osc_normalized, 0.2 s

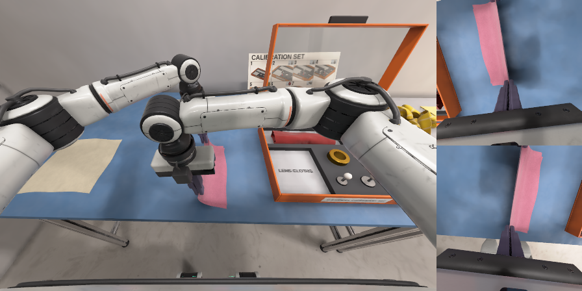R 339 56 67, 0 -12 -99, -2 -99 12, 2. L 547 53 66, -1 -12 -99, 2 99 -12, 2. Base. Head 0 48. Camera 149 0 470, 67 0 -74, 0 -100 0

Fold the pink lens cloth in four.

[0.006, 0.070, -0.085, -0.028, 0.000, -0.001, 1.00, 0.002, 0.070, -0.083, -0.027, 0.003, -0.001, 1.00, 0.000, 0.000, 0.000, 0.000, 0.000]
